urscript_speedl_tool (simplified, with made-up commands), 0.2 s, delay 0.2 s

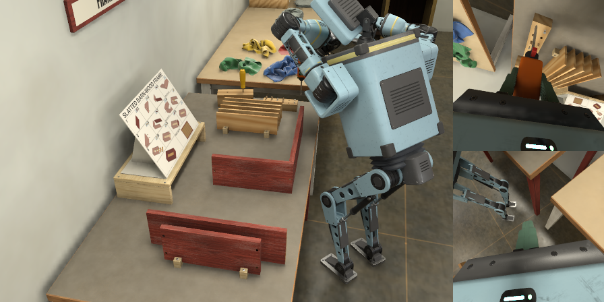R 678 941 2339, -42 77 -48, -75 0 67, 0. L 346 899 2091, -61 78 16, -18 6 -98, 42. Base. Camera 1117, -2 55 84, 100 3 0

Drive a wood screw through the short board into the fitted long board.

right: speedl(in_tool([0.000, 0.000, 0.000, 0.00, 0.00, 0.00]), a=5)
right: rq_move(255)
left: speedl(in_tool([0.002, 0.001, -0.002, -0.01, 0.00, 0.03]), a=5)
left: rq_move(182)
set_base([0.000, 0.000, 0.00])
